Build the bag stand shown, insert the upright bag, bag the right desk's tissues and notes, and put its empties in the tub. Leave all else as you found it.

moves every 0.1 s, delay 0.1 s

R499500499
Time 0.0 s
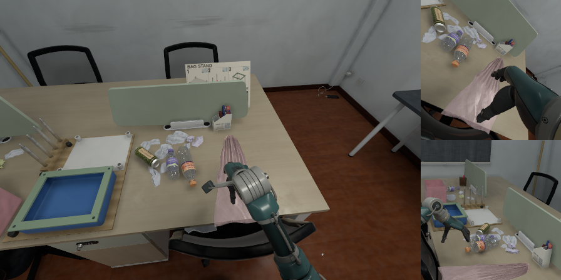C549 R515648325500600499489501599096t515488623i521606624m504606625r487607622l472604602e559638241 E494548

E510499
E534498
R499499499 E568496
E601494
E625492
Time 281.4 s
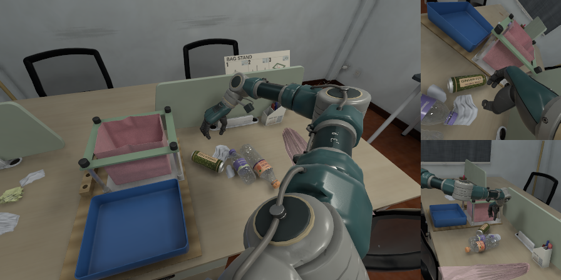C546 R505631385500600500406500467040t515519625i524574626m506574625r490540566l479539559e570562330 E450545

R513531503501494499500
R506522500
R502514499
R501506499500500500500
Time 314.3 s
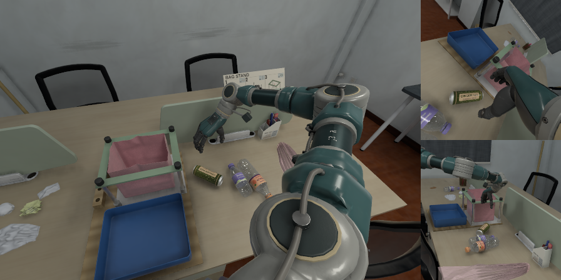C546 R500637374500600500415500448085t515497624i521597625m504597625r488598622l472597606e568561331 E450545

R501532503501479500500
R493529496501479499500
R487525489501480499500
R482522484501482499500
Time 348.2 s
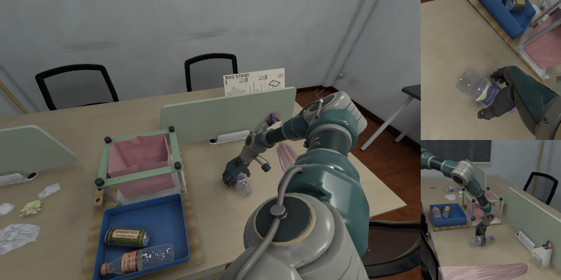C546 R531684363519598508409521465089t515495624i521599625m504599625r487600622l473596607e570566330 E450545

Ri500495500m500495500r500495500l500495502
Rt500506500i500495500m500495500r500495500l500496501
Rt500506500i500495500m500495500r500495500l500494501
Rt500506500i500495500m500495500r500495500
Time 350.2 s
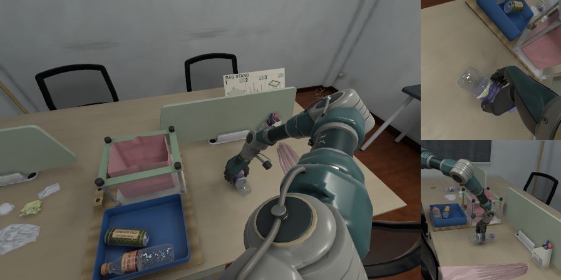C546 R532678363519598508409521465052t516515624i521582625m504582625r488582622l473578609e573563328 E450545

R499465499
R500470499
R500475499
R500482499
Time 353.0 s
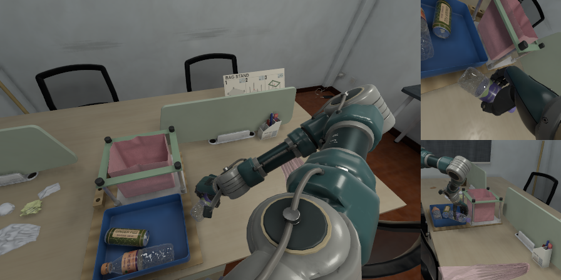C546 R496659326511599498424510564052t516515624i521582625m504582625r488582622l472578609e577560326 E450545

R469499484501520502500e458522525
R467499487501520502500
R465499489502520502500
R464500492501520501500
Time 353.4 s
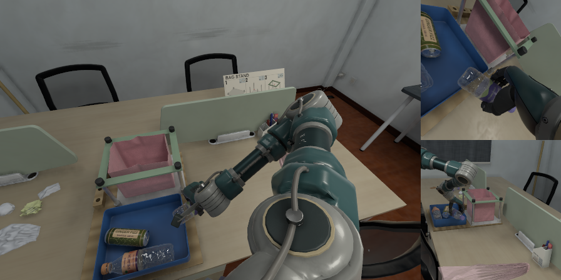C546 R483659320507600497444506583052t516515624i521582625m504582625r488582622l472578609e561569335 E450545

R462499494501520501500
R460499496502520502500
R459499497502520502500e446519505
R460499498502519502500e449516502
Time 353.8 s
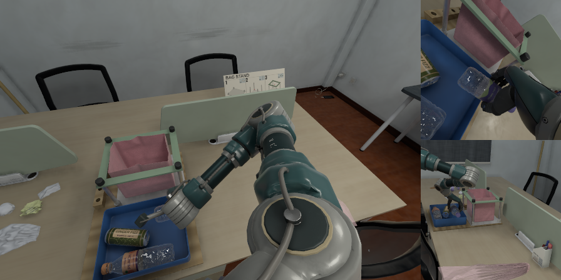C546 R468659318503600498469503595052t516515624i521582625m504582625r488582622l472578609e539579341 E450545

R462498498501518502500t499516498m501495500r499497499
R468500497501515501500
R474503498501513501500
R482513499501509501500
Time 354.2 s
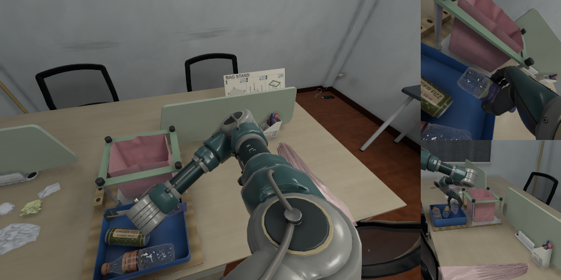C546 R454659318501600499493501600052t515515624i521581625m505581625r487581621l472578609e520585340 E450545

R489525499501505501500
R495533499501502500500e491515493
R499535498e493514493
R500530499e496511494
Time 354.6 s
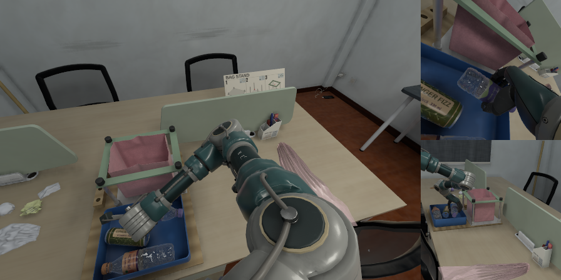C546 R449669318501600500500500600052t515515624i521581625m505581626r487581621l472578609e513592337 E450545

R500523499
R500516499
R501513498i499491499m500496499r501497500
R501508499t500508499i500496500m500498500r500499500
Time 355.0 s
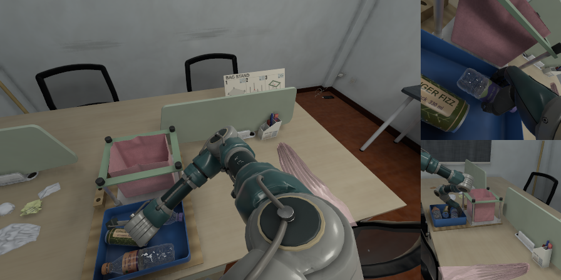C546 R449679318501600500500500600052t515514624i521581625m505581626r487581621l472578609e511596335 E450545

R500504499t500499500i501500500m500500501r499500500
Ri500501500m500501500r500501500l500501500
Rt500499500i500502500m500502500r500502500l500502500
Rt500499500i500502500m500503499r500503500l500503500
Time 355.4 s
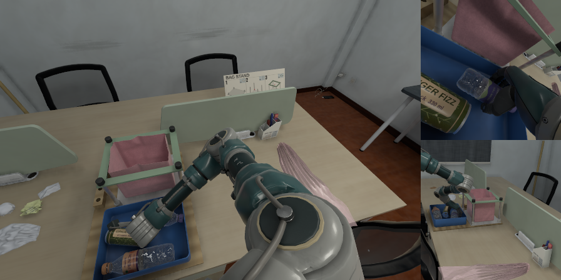C546 R449680318501600500500500600056t515512624i522582625m505582626r486582621l473579609e511597334 E450545

Rt500498500i500503500m500504500r500504500l500504500
Rt500490500i500508500m500508500r500508500l500509500
Rt500492500m499505500r501506500l500508499
Ri499504500
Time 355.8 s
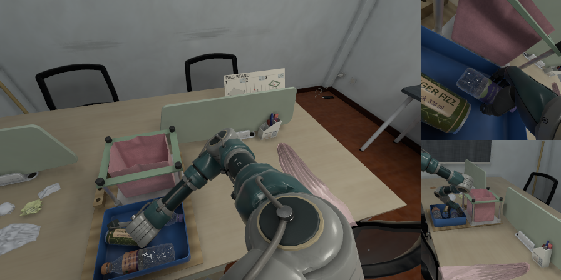C546 R449680318500600500500500600067t515506625i522588625m505589626r487588621l472587610e511597334 E450545

Rt500499500l500503499
hold
hold
hold
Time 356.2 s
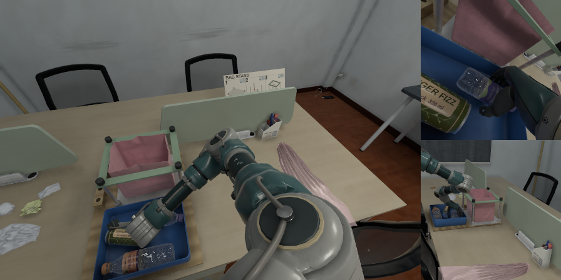C546 R449680318500600500500500600072t515503625i521591625m504590625r487590621l472591609e511597334 E450545

R501498499
R501491499
R500482499
R500475499
R500470499e503485508
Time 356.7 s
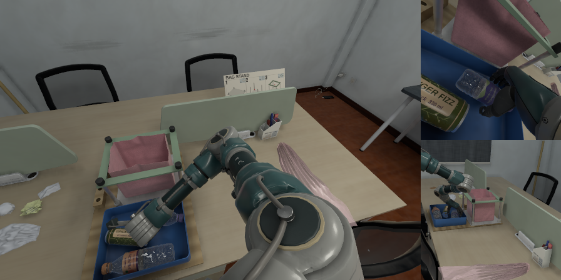C546 R449676318500600500500500600072t515503625i521591625m504590625r487590621l472592608e512595336 E450545

R502465499e504482509
R505463499500499500500e509481510
R517469497500494500500e521482509
R529478496500490500500e533482509
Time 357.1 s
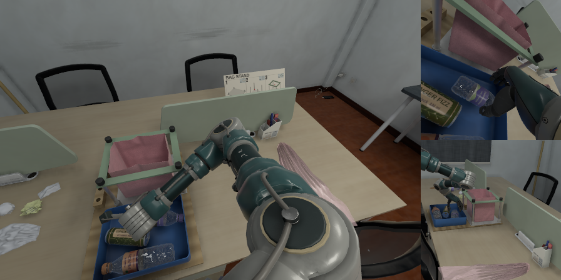C546 R450664318500600500499500600072t515503625i521591625m504590625r487590621l472592608e514589338 E450545

R543488495500485500500e548481507
R551495496500482500500e558480503
R553495499500481500500e568475499
R550491505500481500500e572468493
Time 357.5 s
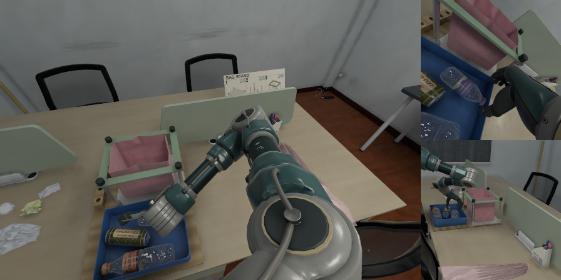C546 R465658317500600500480500598072t515503625i521591625m504590625r487590621l472592608e531582341 E450545

R545484515500481500500
R540478524500481500500
R532471532500483500500
R524467537500485500500
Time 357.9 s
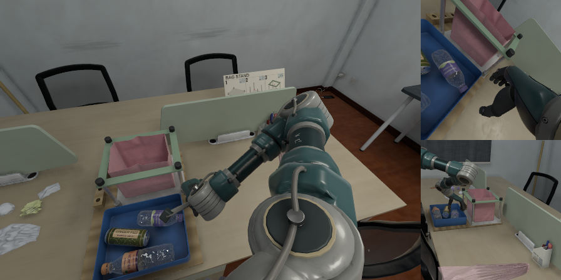C546 R484652323500600500455500589072t515503625i521591625m504590625r487590621l472592608e561567335 E450545

R517464540500487500500
R513463540501489500500
R510463538501490500500
R508466534501491500500
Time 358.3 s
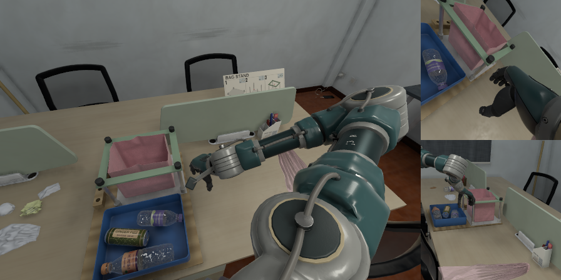C546 R492638339500600499439501579072t515503625i521591625m504590625r487590621l472592608e583556320 E450545

R506471529500493500500
R504478522500495500500
R502485514500496500500
R501490508
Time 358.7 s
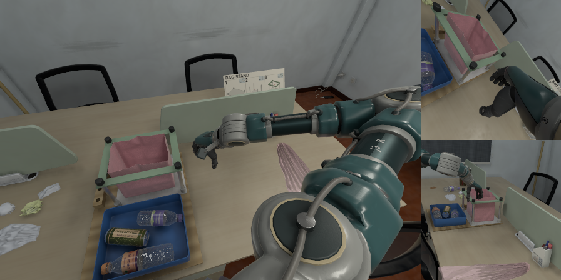C546 R494626351500600499431501572072t515503625i521591625m504590625r487590621l472592608e588553314 E450545

R500495504501499500500
R500498500
hold
hold
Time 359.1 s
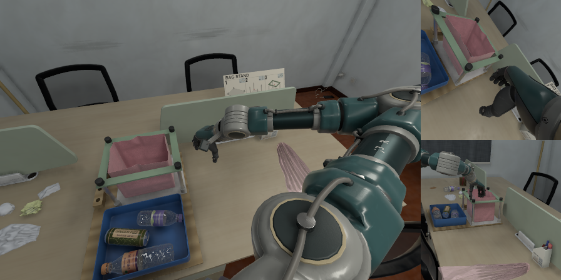C546 R495624354500600500429500571072t515503625i521591625m504590625r487590621l472592608e588553313 E450545

R500500499
hold
hold
hold
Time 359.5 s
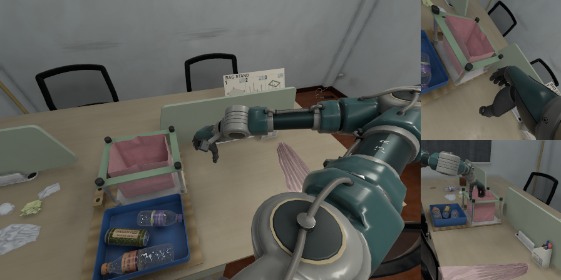C546 R495624354500600500429500571072t515503625i521591625m504590625r487590621l472592608e589553313 E450545

hold
hold
hold
hold
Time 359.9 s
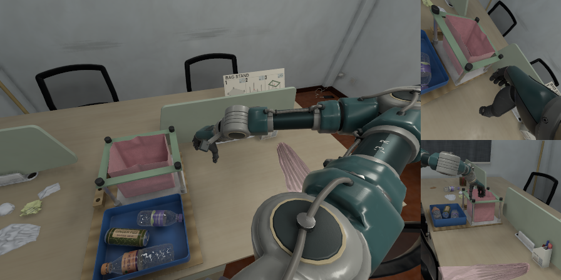C546 R495624354500600500429500571072t515503625i521591625m504590625r487590621l472592608e589553313 E450545

done
